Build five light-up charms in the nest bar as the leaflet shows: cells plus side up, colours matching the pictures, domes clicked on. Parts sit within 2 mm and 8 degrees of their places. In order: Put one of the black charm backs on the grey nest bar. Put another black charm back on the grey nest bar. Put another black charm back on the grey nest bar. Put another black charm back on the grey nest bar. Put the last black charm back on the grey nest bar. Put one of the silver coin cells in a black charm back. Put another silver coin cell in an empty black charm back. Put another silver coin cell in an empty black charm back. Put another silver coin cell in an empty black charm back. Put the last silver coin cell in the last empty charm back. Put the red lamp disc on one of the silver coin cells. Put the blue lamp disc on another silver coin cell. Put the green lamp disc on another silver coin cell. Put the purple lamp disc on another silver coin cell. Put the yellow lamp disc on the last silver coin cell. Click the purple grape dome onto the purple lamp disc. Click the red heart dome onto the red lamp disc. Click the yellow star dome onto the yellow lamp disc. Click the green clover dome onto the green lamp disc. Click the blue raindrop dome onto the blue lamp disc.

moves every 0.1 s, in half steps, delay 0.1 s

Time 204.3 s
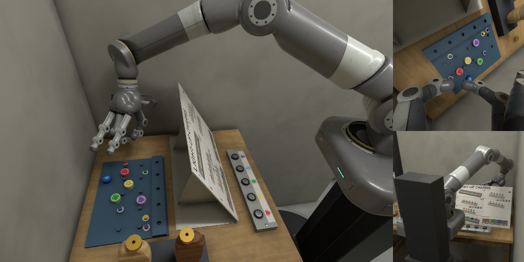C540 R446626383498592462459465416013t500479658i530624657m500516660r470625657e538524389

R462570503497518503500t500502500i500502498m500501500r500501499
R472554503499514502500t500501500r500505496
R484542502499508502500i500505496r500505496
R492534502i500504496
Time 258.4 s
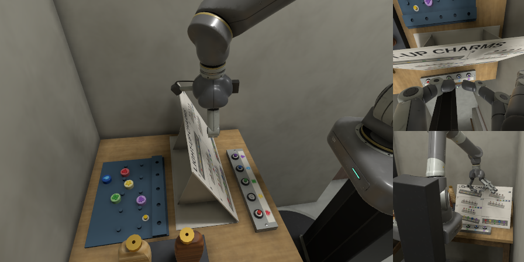C540 R512595371508599510498490600012t500481658i530625657m500516660r470625657e589476343

R423454449501482504500
R421474448501482504500
R423506449501484506500
R432534451501486506500
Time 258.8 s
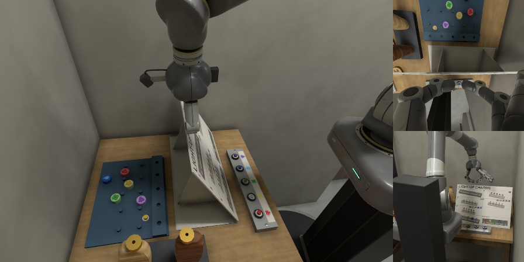C540 R495584360502599512484488598012t500481658i530625657m500516660r470625657e584479339

R439560456501486506500
R446580458500486506500
R455592462499490504500
R462596464
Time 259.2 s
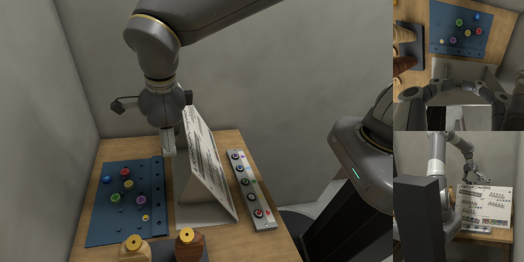C540 R481596349498599514474486596012t500481658i530625657m500516660r470625657e573488333

R466598465
R470600462
R472600464
R472598464
